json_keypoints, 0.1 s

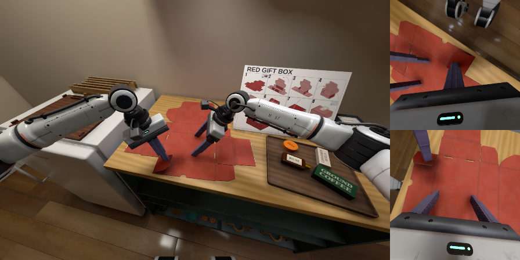R 527 -6 19, 7 50 -86, 99 -13 0, 100. L 443 115 38, -3 -27 -96, -47 85 -22, 0. Base. Head 0 43. Camera 150 0 457, 73 0 -69, 0 -100 0
{"right": {"points": [519.1, -66.4, 122.5, 467.4, 1.5, 19.0, 586.4, -13.8, 19.1]}, "left": {"points": [446.8, 147.0, 154.0, 438.2, 123.3, 36.3, 447.5, 106.2, 40.7]}, "base": [0.0, 0.0, 0.000], "head": [-0.001, 0.759]}

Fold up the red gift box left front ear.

{"right": {"points": [518.8, -64.7, 108.4, 467.2, 2.2, 4.2, 586.2, -13.4, 4.4]}, "left": {"points": [448.0, 146.1, 150.0, 438.7, 121.0, 32.6, 448.2, 103.9, 37.3]}}
